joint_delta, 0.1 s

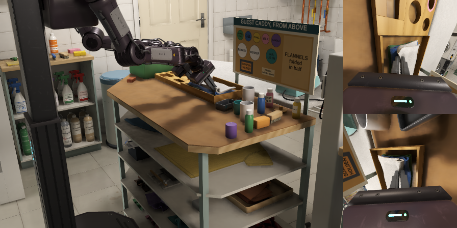R joints 21 0 -28 63 11 -48 -72, 652 -77 64, 60 1 -80, -80 0 -60, 4. L joints 22 5 -32 65 6 -49 -63, 651 94 63, 60 0 -80, 80 0 60, 3. Torso joints 931. Base. Camera -285 -1427 528, 44 83 -34, 88 -48 -4

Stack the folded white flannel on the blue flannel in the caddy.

R497501498505502497500499 L497502499505502497500497 B500500500
